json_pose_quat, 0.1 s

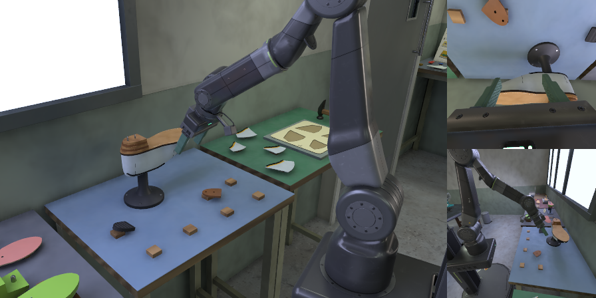R 570 -74 179, 50 -5 -86, 9 100 -1, 73. Base. Camera -25 774 647, 45 -79 -42, -86 -50 2
{"arm": {"position": [0.570, -0.074, 0.179], "rotation": [0.260, 0.044, 0.964, -0.015], "gripper": 0.073}, "base": [0.000, 0.000, 0.000]}

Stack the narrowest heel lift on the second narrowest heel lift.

{"arm": {"position": [0.557, -0.082, 0.163], "rotation": [0.267, 0.140, 0.953, -0.042]}}
